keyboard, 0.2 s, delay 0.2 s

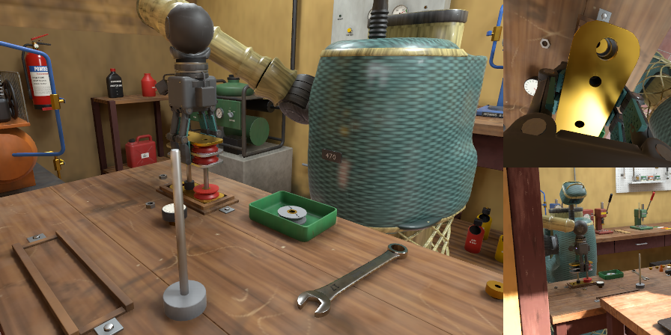R -114 172 658, 0 100 0, 69 0 72, 57. Camera 1075, 0 30 95, 100 0 0

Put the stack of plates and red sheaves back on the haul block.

> d1 f4 x12
